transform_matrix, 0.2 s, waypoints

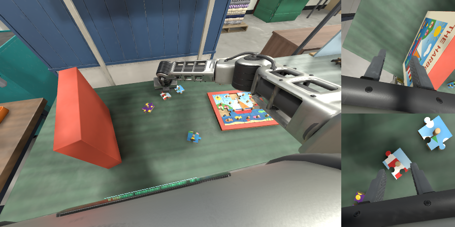R 588 -77 69, 41 -5 -91, -9 -100 1, 44. L 410 399 347, 0 1 -100, 38 -92 0, 44. Base. Head -11 56. Camera 110 -13 543, 55 -11 -83, -19 -98 0
right matrix: 0.909 -0.091 0.407 0.588 -0.079 -0.996 -0.046 -0.077 0.410 0.009 -0.912 0.069; gripper: 0.044
left matrix: 0.924 0.382 0.002 0.410 0.382 -0.924 0.005 0.399 0.003 -0.004 -1.000 0.347; gripper: 0.044
base: 0.000 0.000 0.000
head: -0.193 0.979

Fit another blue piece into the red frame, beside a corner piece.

right matrix: 0.907 -0.091 0.411 0.589 -0.080 -0.996 -0.044 -0.074 0.413 0.007 -0.911 0.062
left matrix: 0.924 0.382 0.001 0.410 0.382 -0.924 0.007 0.398 0.003 -0.006 -1.000 0.347
head: -0.190 0.978
